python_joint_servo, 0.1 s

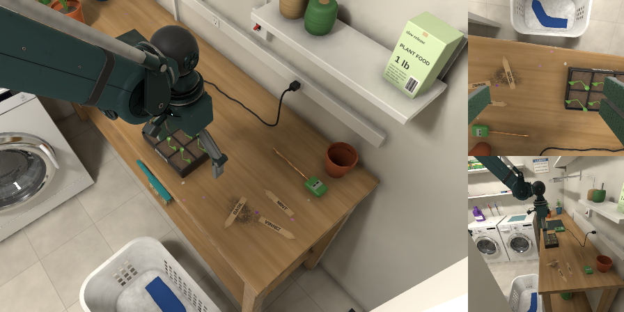R joints -56 31 141 0 90 4, 453 621 207, 0 0 -100, -78 62 0, 164. Torso joints 339. Camera 591 160 896, -4 56 -83, 100 8 0
arm.servo_j([-0.973, 0.543, 2.458, -0.002, 1.571, 0.077])
arm.gripper.move(0.164)
torso.move(0.339)

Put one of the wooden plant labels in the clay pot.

arm.servo_j([-0.946, 0.556, 2.479, -0.002, 1.571, 0.014])
arm.gripper.move(0.124)
